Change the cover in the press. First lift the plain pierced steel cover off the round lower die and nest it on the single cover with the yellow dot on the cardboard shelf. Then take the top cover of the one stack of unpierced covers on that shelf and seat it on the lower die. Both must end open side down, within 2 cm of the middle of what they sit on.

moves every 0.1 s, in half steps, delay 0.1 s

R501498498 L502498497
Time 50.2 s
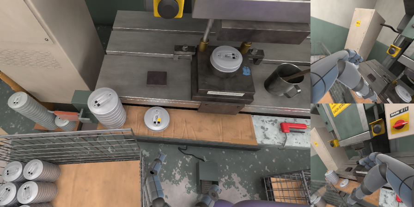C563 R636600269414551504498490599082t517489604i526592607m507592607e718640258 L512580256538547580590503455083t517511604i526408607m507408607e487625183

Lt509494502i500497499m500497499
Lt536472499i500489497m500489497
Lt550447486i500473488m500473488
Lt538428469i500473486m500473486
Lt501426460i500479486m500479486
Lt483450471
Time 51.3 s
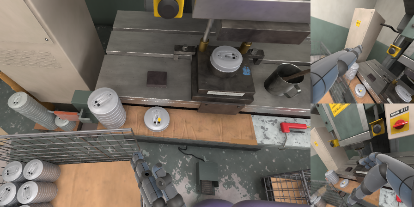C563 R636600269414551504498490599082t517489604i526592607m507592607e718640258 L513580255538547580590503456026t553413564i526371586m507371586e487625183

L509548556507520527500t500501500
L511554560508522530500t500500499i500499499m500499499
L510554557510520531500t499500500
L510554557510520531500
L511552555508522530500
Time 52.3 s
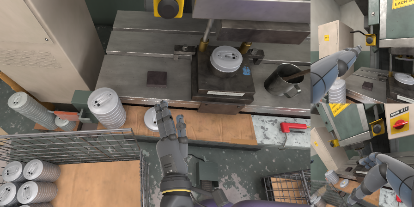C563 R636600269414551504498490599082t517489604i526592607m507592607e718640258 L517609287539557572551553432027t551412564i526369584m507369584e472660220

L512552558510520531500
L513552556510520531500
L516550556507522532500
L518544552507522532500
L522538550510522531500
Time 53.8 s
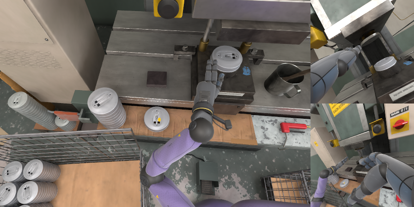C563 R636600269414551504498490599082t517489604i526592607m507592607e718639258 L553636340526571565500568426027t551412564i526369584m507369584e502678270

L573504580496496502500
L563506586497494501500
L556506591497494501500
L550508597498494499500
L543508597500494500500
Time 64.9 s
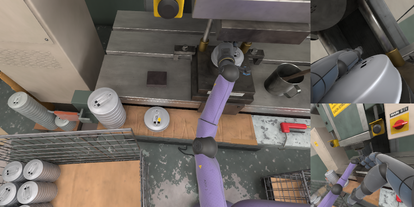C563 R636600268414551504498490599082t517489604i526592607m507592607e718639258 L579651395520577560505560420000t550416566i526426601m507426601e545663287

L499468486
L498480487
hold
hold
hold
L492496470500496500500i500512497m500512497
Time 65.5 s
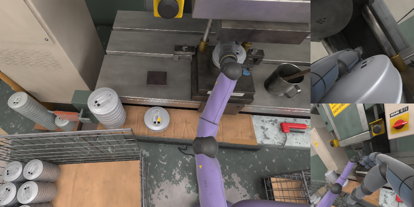C563 R636600269414551504498490599082t517489604i526592607m507592607e718639258 L578647393520577560505560420000t550416566i526426601m507426601e544662287

L483496441500492500500i500510497m500510497
L476498423500490500500i500509498m500509498e436548490
L473496415500488500500i500508498m500508498
L464498411500486500500
L448502411500486500500i500507498m500507498
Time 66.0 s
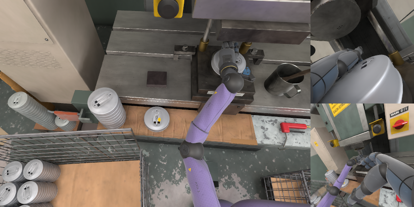C563 R636600269414551504498490599082t517489604i526592607m507592607e718639258 L574646379516577562511561421000t550416566i526426601m507426601e532671285

L430508422500484500500
L416516437500480500500
L408520451498478499500e437522465
L403522457497478501500e436518463
L402522458497478501500e438518459
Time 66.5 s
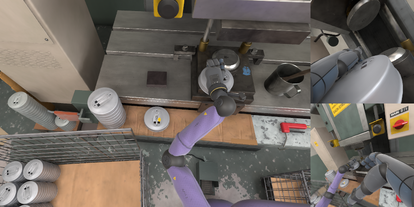C563 R636600269414551504498490599082t517489604i526592607m507592607e718639258 L552650359504576564526561425000t550416566i526426601m507426601e510681274

L404524462498480499500e442520457
L403520464500480500500e442516452
L404522462500480500500e444512449
L404522462500480500500e446508445
L404522462500480500500e447504444
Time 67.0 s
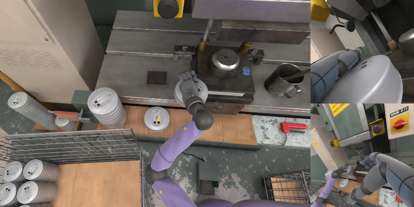C563 R636600269414551504498490599082t517489604i526592607m507592607e718639258 L528657350493577564538561431000t550416566i526426601m507426601e497684264

L404522462497480501500
L404522462497480501500
L408526462500478500500
L416540465500474500500
L433556472500470500500
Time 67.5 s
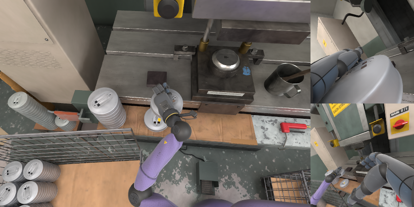C563 R636600268414551504498490599082t517489604i526592607m507592607e718639258 L500665339480577561552561440000t550416566i526426601m507426601e481684243

L457576482500466500500
L479582488500464500500e515534506
L492578493499466502500e522538518
L498554496499476502500
L500528496
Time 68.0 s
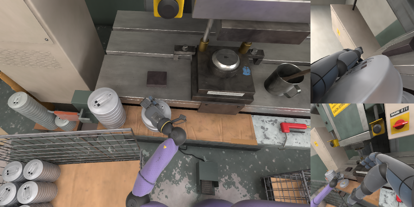C563 R636600269414551504498490599082t517489604i526592607m507592607e718639258 L491683336464576553566561457000t550416566i526426601m507426601e482689241

L500504496500496500500
hold
hold
L501520510
L502546520
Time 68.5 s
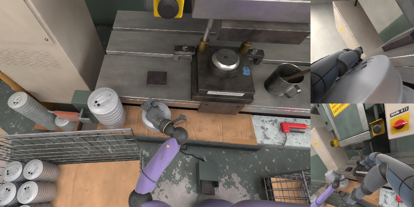C563 R636600268414551504498490599082t517489604i526592607m507592607e718639258 L490687335460577551568562460000t550416566i526426601m507426601e484691242

L502558524
L501552522
L501546514
L500540507
L500530500
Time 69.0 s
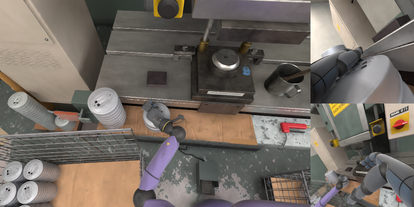C563 R636600269414551504498490599082t517489604i526592607m507592607e718639258 L490702342460577551568561460000t550416566i526426601m507426601e488699243

L501526498499502497500
L501518498
L501512498500500500500e502502504
L501508498
L501508498
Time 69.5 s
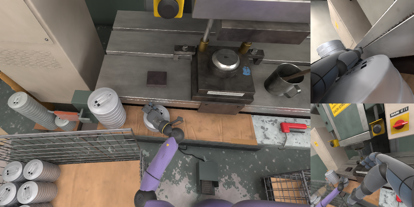C563 R636600268414551504498490599082t517489604i526592607m507592607e718639258 L490708342462577551569560460000t550416566i526426601m507426601e488699243

hold
hold
Li500494500m500494500
Li500493500m500493500
Li500492500m500492500
Li500492500m500492500
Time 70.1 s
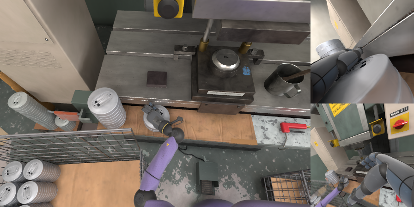C563 R636600269414551504498490599082t517489604i526592607m507592607e718640258 L490708342462578550569560459000t550416566i526421601m507421601e488699243

Li500493499m500493499
Li500500501m500500501
Li500503502m500503502
Li500503502m500503502
Li500503502m500503502
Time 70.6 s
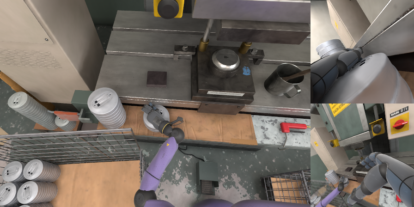C563 R636600268414551504498490599082t517489604i526592607m507592607e718639258 L490709342462578550569560459000t550416566i526416602m507416602e488699243

Li500503502m500503502
Li500502502m500502502
Li500500501m500500501
L501498498i500498501m500498501
L501484498
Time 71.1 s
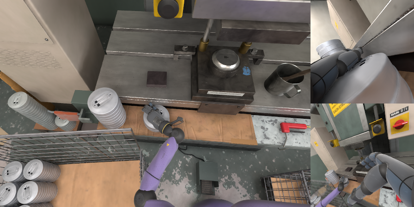C563 R636600268414551504498490599082t517489604i526592607m507592607e718639258 L490709342462578550569560459000t550416566i526419605m507419605e488699243

L501466498i500498501m500498501
L499440497i500498501m500498501
L499424497i500497501m500497501
L499406490i500497500m500497500
L498396480500504500500i500497500m500497500e488460509
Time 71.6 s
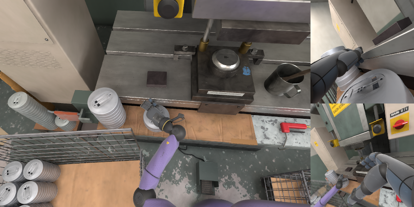C563 R636600269414551504498490599082t517489604i526592607m507592607e718639258 L490693341461577551568561460000t550416566i526414606m507414606e487695245

L497392470498508499500i500497500m500497500e478450498
L496392460499512497500
L494394455499514497500i500498500m500498500
L489398456498514499500i500498500m500498500
L470404464498514499500
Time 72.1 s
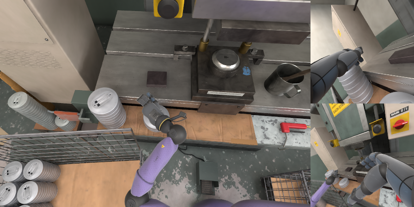C563 R636600268414551504498490599082t517489604i526592607m507592607e718639258 L489665332468578553565559452000t550416566i526411606m507411606e480682241

L447418476499514497500i500498500m500498500
L420450495501510498500
L401480514500508500500i500498500m500498500
L394498526502506501500e489480475
L393502528502504501500
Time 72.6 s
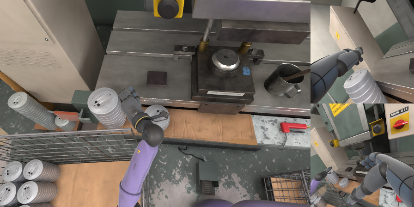C563 R636600269414551504498490599082t517489604i526592607m507592607e718639258 L467654332474579556560559446000t550416566i526408606m507408606e475673231

L397504525502504501500
L400504527502506501500
L412502523
L430500517502502501500
L460498509501502503500
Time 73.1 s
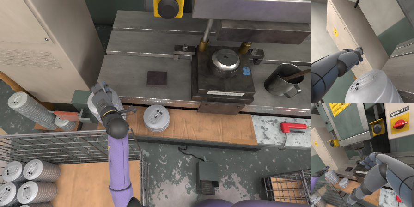C563 R635600269414551504498490599082t517489604i526592607m507592607e718639258 L442656339476578557558559444000t551416566i526408606m507408606e476674236

hold
hold
hold
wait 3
L504494498
hold
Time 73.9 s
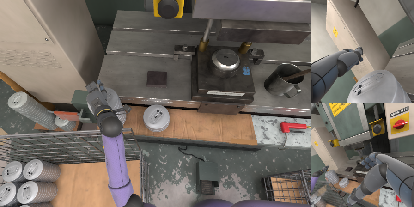C563 R635600269414551504498490599082t517489604i526592607m507592607e718639258 L441656340476578558557560443000t551416566i526408606m507408606e477674237

hold
hold
L491522511
L482546522503500499500
L481554524
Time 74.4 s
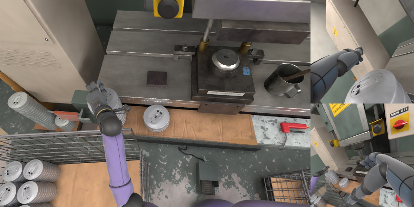C563 R636600269414551504498490599082t517489604i526592607m507592607e718639258 L439661343476578558557560444000t551416566i526408606m507408606e478676239

L486544515502498501500
L492536509
L494530506
L498522503
L500516500
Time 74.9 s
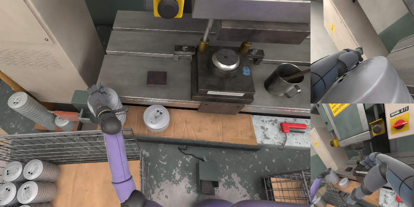C563 R635600269414551504498490599082t517489604i526592607m507592607e718639258 L436671346475577558557560445000t551416566i526408606m507408606e479679240

L499506497
L498502499
L498502503
L497502505
hold
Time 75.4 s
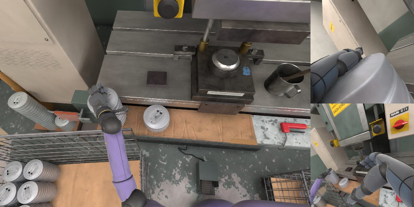C563 R636600268414551504498490599082t517489604i526592607m507592607e718639258 L436672347475578558558560444000t551416566i526408606m507408606e479680241

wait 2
L500500500i500501500m500501500
Lt503501501i500506499m500506499
Lt505501501i500509498m500509498
Lt505502501i500509497m500509497
Lt505502501
Lt504502501i500504498m500503498
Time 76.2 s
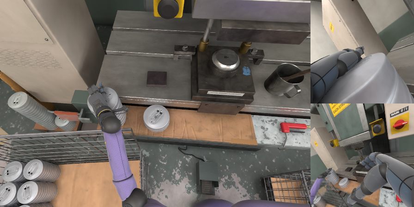C563 R636600269414551504498490599082t517489604i526592607m507592607e718639258 L435672347475578558557560444000t557418568i526418603m507418603e480680241

Lt503501500i500504498m500504498
Lm500505498
Li500503499m500505498
Li500503499
Lt499500500i500507499m500507499
Li500509499m500509499
Lt498499500i500511498m500511498
Lt497499500i500513497m500513497
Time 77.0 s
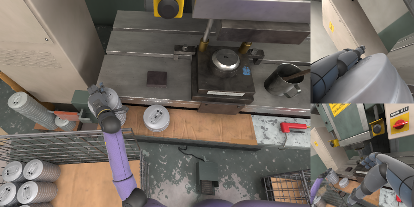C563 R636600268414551504498490599082t517489604i526592607m507592607e718639258 L435672347475578558557560444000t557418568i526423601m507423601e480680241

Lt496498499i500515496m500515496
hold
Lt497499499
Lt497499499
hold
Lt498499500
L502500497i500513497m500513497
L502496497
L502490497
L501484498
L502478497
